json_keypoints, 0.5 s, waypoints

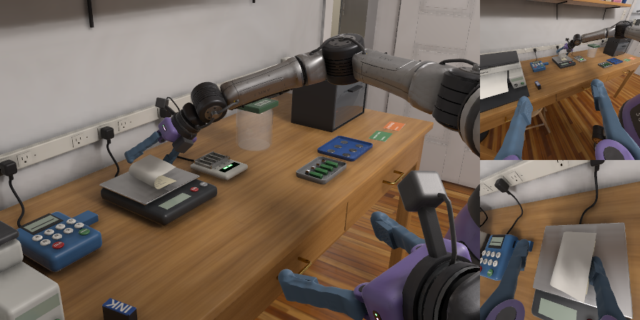R 612 -595 863, 68 -18 -71, -66 -56 -49, 100. L 406 121 1064, 29 -91 -29, -89 -36 26, 100. Camera 563 507 1341, -14 -91 -40, -99 15 1
{"right": {"points": [530.7, -573.9, 948.8, 651.9, -561.8, 892.7, 572.3, -629.2, 833.9]}, "left": {"points": [371.2, 230.3, 1098.1, 352.1, 98.8, 1079.4, 459.4, 142.5, 1047.9]}}

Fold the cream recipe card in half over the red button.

{"right": {"points": [531.7, -575.2, 967.4, 644.9, -569.1, 895.9, 559.3, -641.6, 854.2]}, "left": {"points": [371.3, 230.2, 1098.0, 352.3, 98.7, 1079.2, 459.5, 142.5, 1047.7]}}
